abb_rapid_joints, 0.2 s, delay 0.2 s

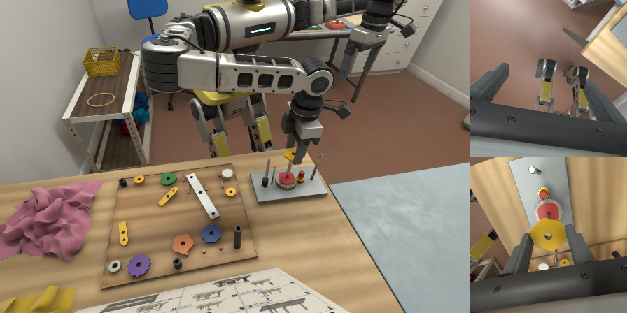R joints 100 34 -99 98 -82 86 -4, 453 -128 143, 0 0 -100, 92 -40 0, 48. L joints 112 49 -88 116 111 -100 69, 362 178 256, 0 0 -100, 0 -100 0, 110. Torso joints 355. Base. Camera 741 -510 571, -59 40 -71, 54 84 2
T_ROB_R: MoveAbsJ [100.3,34.4,-99.1,98.0,-82.1,85.6,-4.1], vmax, fine, tool0;
T_ROB_R: g_MoveTo 48.0;
T_ROB_L: MoveAbsJ [111.6,49.3,-87.8,116.2,111.2,-100.1,69.2], vmax, fine, tool0;
T_ROB_L: g_MoveTo 110.0;
Set_torso [354.7];
Set_base [0.0,0.0,0.0];

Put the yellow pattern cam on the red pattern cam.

T_ROB_R: MoveAbsJ [98.6,34.5,-100.0,98.2,-83.7,83.9,-3.9], vmax, fine, tool0;
T_ROB_R: g_MoveTo 38.0;
